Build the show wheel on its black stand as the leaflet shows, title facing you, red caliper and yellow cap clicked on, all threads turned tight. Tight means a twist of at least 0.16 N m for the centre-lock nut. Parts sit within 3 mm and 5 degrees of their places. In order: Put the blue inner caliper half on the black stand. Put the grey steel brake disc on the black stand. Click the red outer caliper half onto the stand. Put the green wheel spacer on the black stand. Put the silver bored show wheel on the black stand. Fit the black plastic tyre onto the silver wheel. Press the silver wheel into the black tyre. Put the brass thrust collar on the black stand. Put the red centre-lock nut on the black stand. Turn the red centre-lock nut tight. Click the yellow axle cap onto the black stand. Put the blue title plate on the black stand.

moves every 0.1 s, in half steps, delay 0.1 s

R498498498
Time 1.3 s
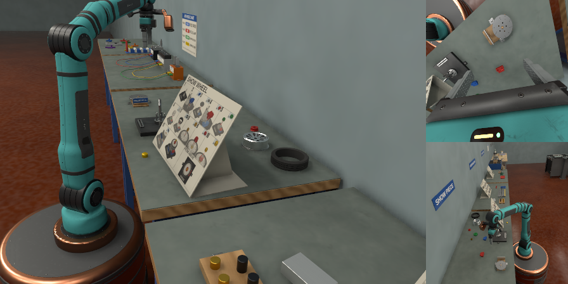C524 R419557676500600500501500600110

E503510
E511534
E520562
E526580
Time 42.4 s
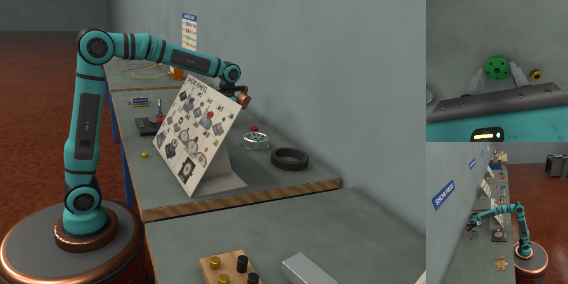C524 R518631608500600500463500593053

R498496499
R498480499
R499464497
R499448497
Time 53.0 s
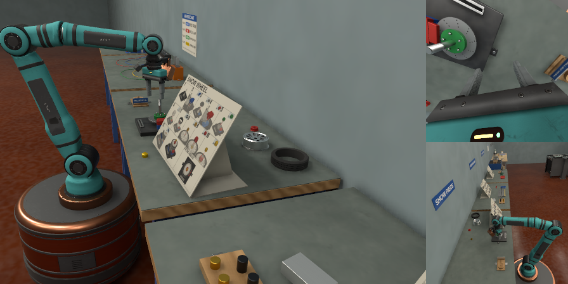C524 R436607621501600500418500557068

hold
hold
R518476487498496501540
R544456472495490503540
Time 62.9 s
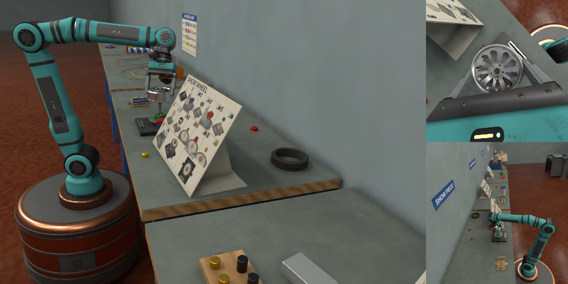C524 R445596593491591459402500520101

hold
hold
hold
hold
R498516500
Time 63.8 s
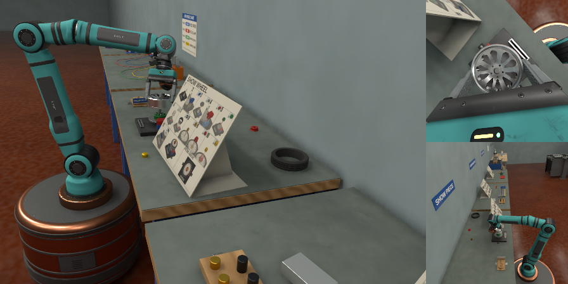C524 R445606593491591459402500520101

R498542502
R498530502
R498524500
hold
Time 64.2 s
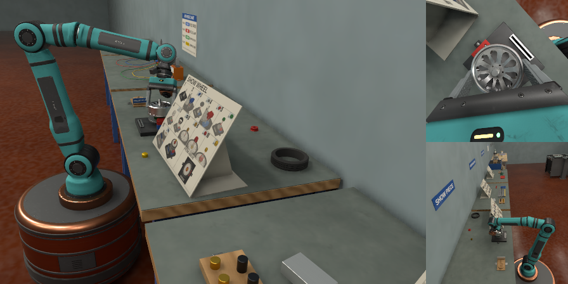C524 R445612593491591459402500520101

R498504500
hold
hold
R498500500500500500510
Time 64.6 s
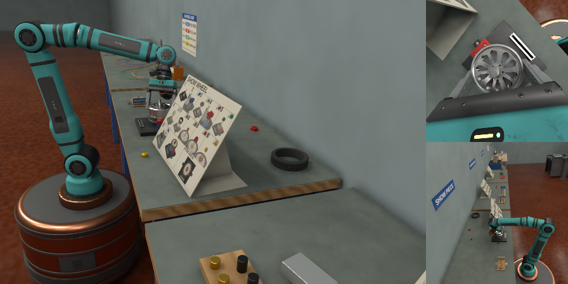C524 R445613593492591459402500520101

hold
hold
hold
R498482500
R498452500
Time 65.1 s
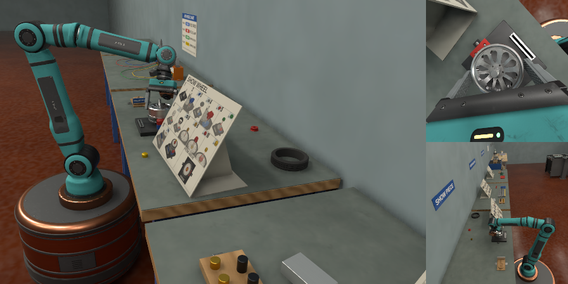C524 R445614593492591459402500520110

R498418500
R498392500
R498376500
R498370500
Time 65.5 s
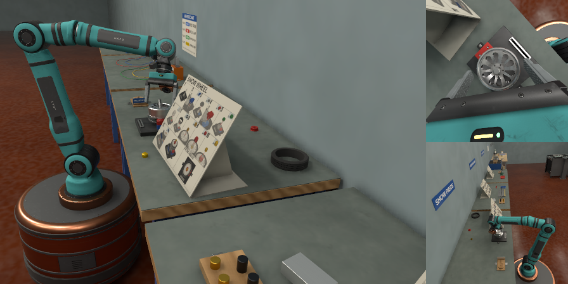C524 R445604593492591459402500520110

R496366501
R496366501
R498366500
R498366500
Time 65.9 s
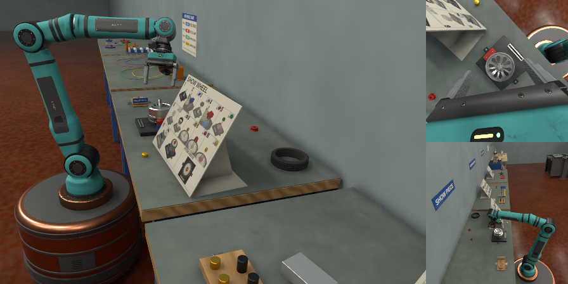C524 R445583593492591459402500520110

R498378500
R498394500
R496422501
R498454500
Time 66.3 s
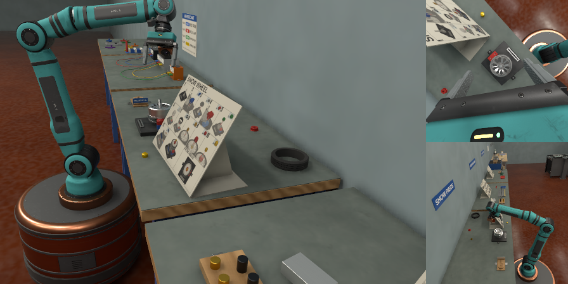C524 R445561593492591459402500520110

R498478500
hold
hold
hold
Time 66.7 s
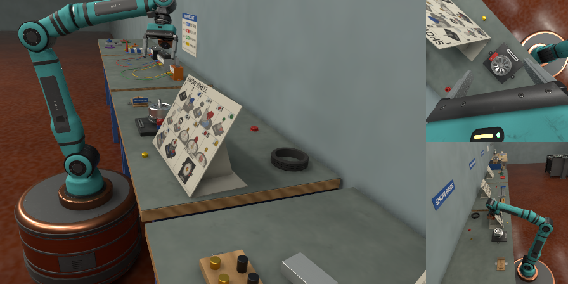C524 R445557593492591459402500520110

hold
B501498500
B502495502
B503491504
B504487506
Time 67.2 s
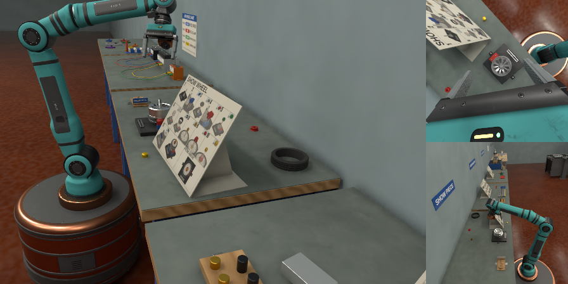C524 R445557592492591459402500520110

B505483507
B507479509
B508476511
B509472513
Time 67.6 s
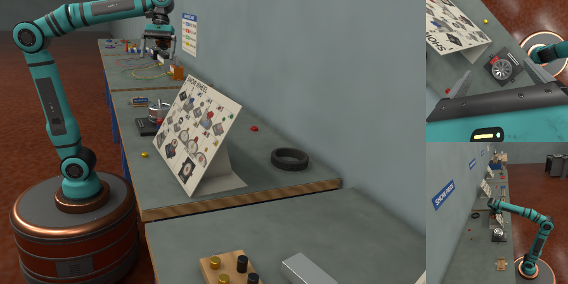C524 R444558586493591458402500517110

B511469514
R496498499 B512465515
B513462517
B514458519
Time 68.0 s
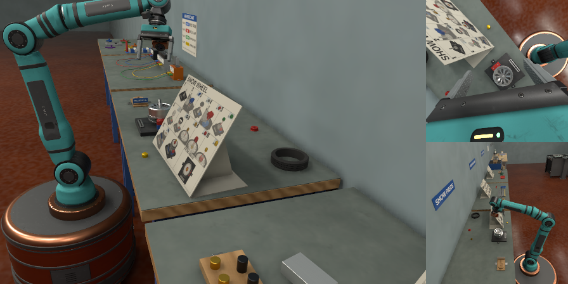C524 R442558576495591458401500513110

B516455520
B517452521
B517449523
B518446524
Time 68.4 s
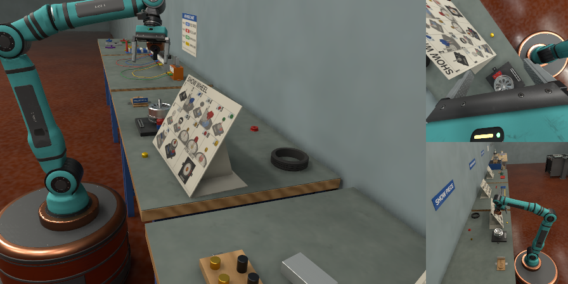C524 R441558565497591458400500508110

B520444525
B521442526
B521439527
B522437528
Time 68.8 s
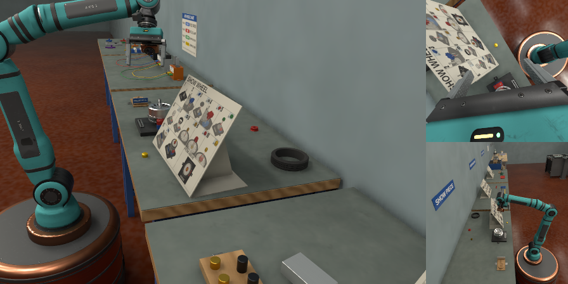C524 R440558548500591458400500500110

B523435529
B524433530
B524431531
B525429532
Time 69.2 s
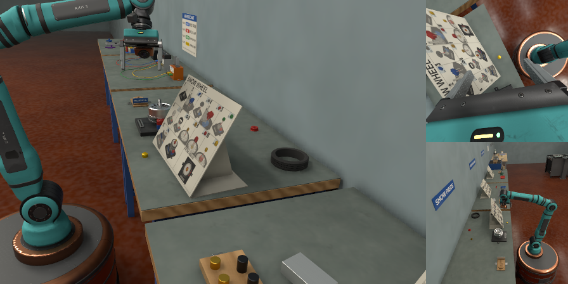C524 R440558529503591458400500492110

B526428532
B526427532
B526427533
B526426534
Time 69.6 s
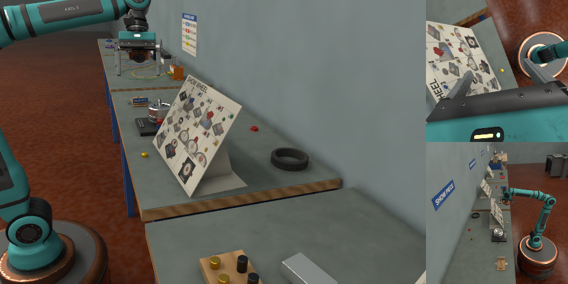C524 R443558508507591458402500483110

B527425534
B527425533
B527425533
B527425534
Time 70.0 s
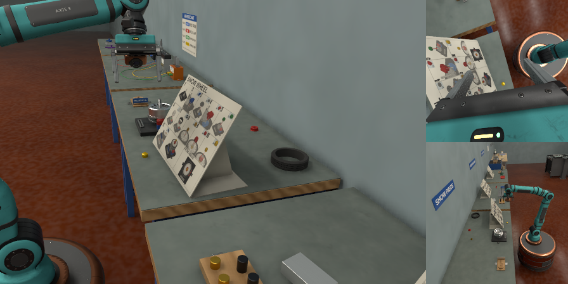C524 R447558487511591459404500473110

B527425534
B527425534
B526426533
B526427533
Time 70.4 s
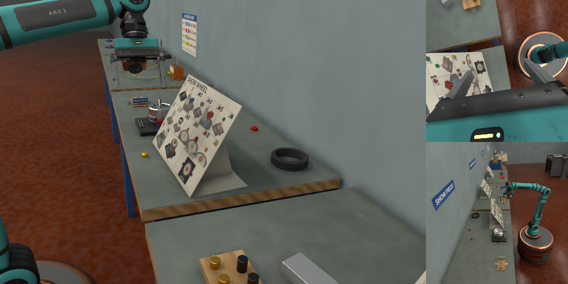C524 R454558466515591461407500464110

B526428532
B525429532
B525430531
B524432530
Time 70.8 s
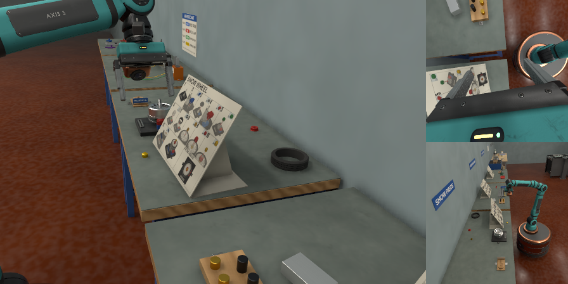C524 R462558447519591462411500455110

B523434529
B522436529
B522438528
B521440527
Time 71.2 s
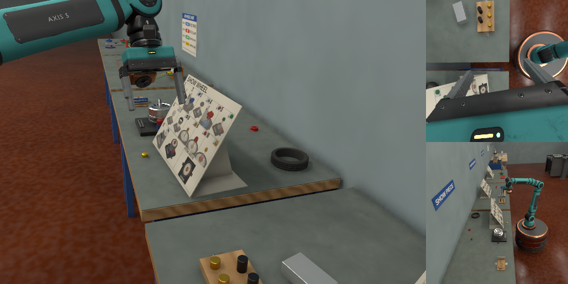C524 R471557430522591464415500448110

B520442526
B519445525
B519448523
B518451522
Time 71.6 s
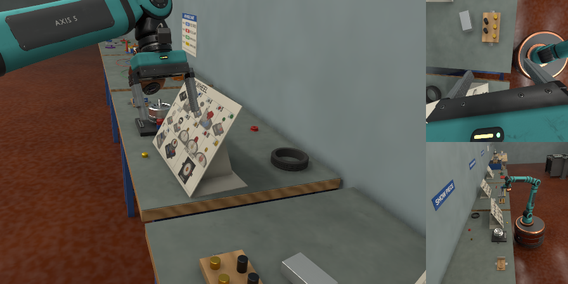C524 R480557416525591466419500442110

B516454521
B514457519
B513460517
B513463516
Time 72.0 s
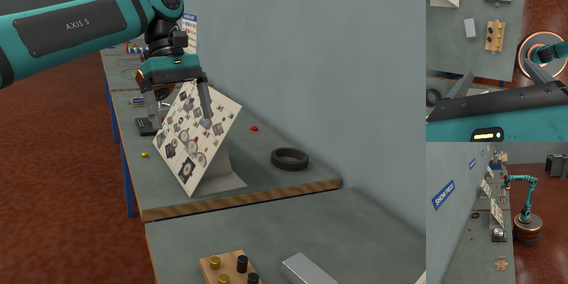C524 R488557404527591467423500437110

B512466515
B510470514
B508474512
B507478510
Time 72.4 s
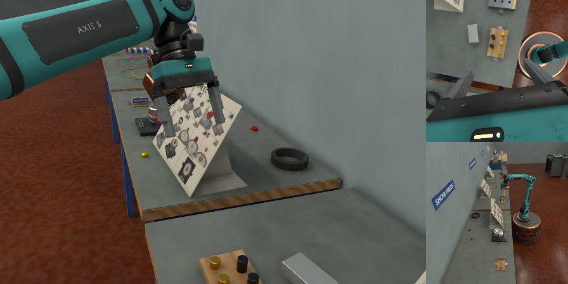C524 R494558398528591468425500434110

B506481508
B505485507
B504489505
B503493503
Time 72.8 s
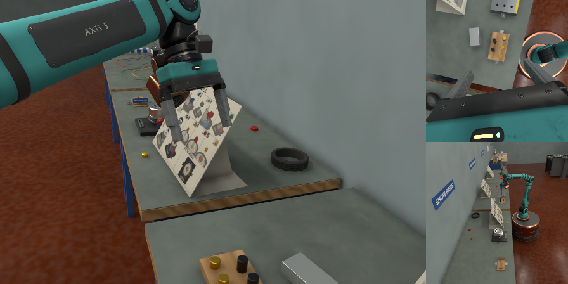C524 R497558394529591469427500432110

hold
hold
hold
R520498516500500500460
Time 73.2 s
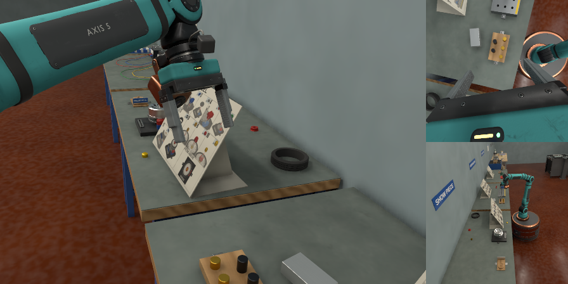C524 R498558394529591469427500432110

R545498534500498500460
R573498560501496501460
R590498576501494501460
R599500588503490503469
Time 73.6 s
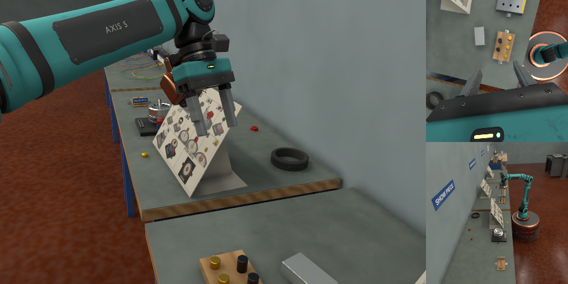C524 R505557400529591470428500431058

R601504594503488503500
R600508598504484504500
R597510601507480504500
R593514605508478506500
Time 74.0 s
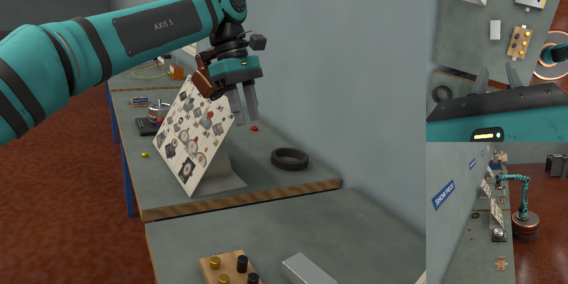C524 R521558415528592473432499426038

R591516606508476506500
R588522609506474508500
R585524612507472509500
R581528612507470510500
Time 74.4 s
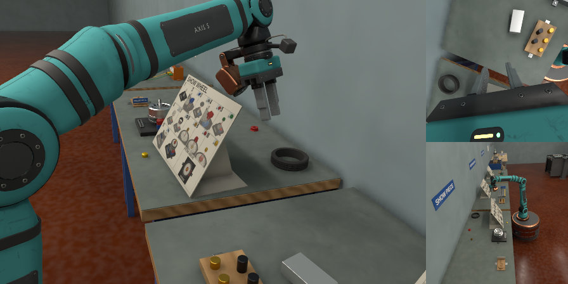C524 R538562435527595481444499417038

R580532613508468512500
R576536613507466512500
R573542613508464514500
R569546613507464514500
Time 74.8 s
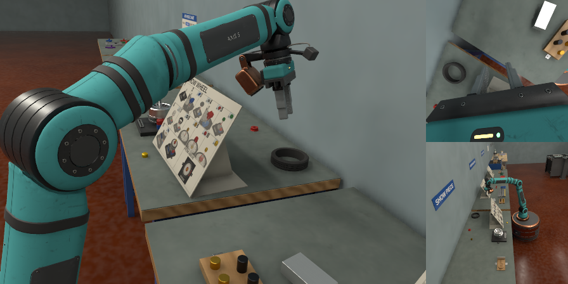C524 R549567451523597488458499409038

R566550613508464514500
R562556611506464515500
R558562610505462515500
R555568608504462515500
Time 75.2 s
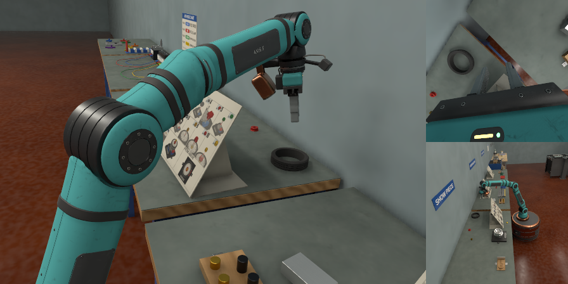C524 R559575470516599495477499403038

R552576604503464516500
R547584598502464516500
R543592592501466514500
R536602584501468512500
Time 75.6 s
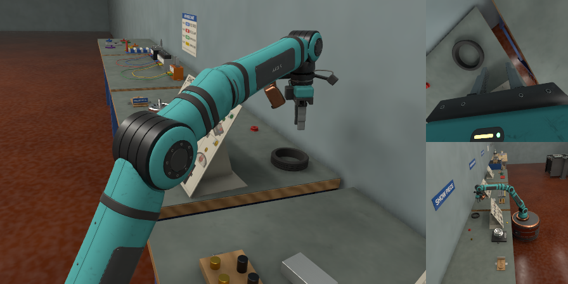C524 R569590489507600499500499400038

R530610574500472512500
R523616561500478510500
R516616548501484508500
R510600531502490504500
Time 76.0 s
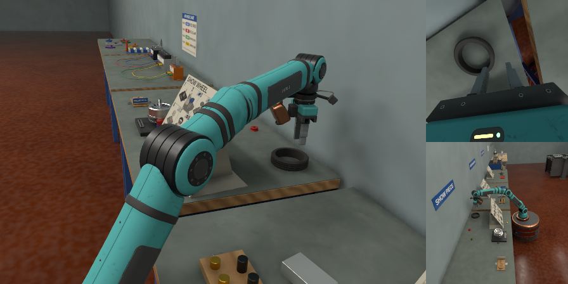C524 R573606499501600500513499401038

R504578517
R501546506
hold
hold
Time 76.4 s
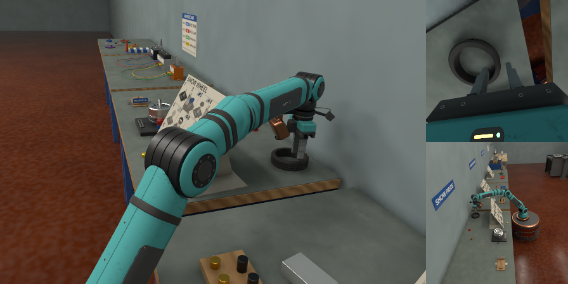C524 R574619502500600500516500401038

hold
R498498498
hold
R498506498
R499520496
R501532496
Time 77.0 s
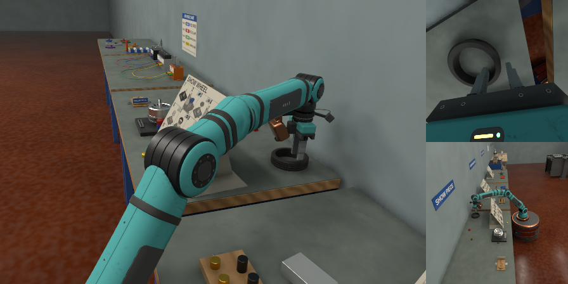C524 R574620502500600500516500401038

R501536496
R501528496
hold
hold
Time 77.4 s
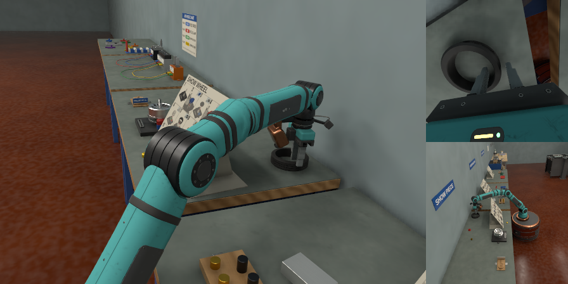C524 R574626502500600500516500401038

hold
R498496498500500500469
hold
hold
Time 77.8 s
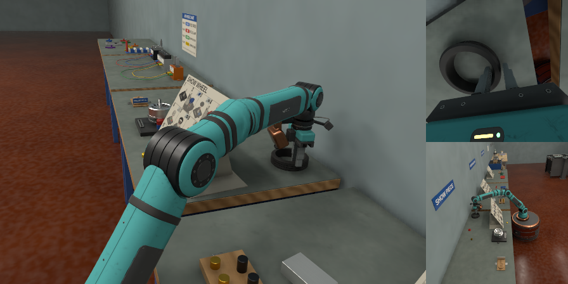C524 R574626502500600500516500401016

hold
R498488498
R498472498
R498454498
R498444498
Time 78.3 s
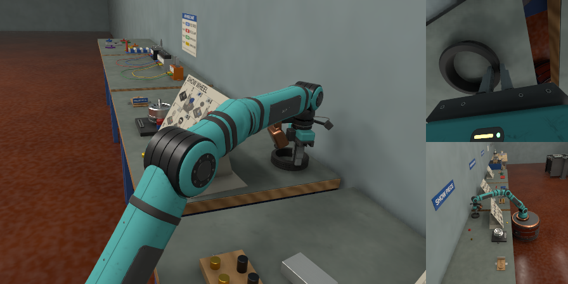C524 R574625502500600500516500401014

R498450498
R498466498
hold
hold
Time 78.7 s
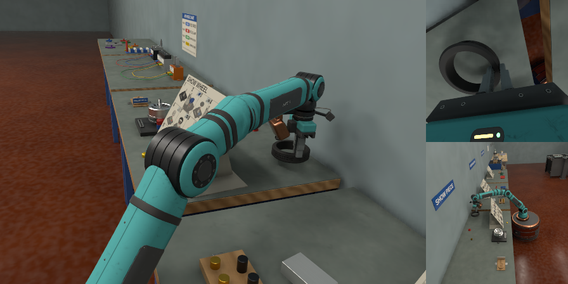C524 R574618502500600500516500401014

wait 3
R500494498
R501494496
hold
R499494496
hold
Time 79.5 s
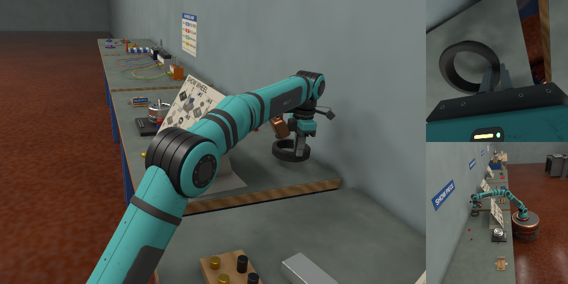C524 R574617502500600500516500401014

hold
R503470482
R508442465502502500500
R510412439502504500500
R509398418502508500500
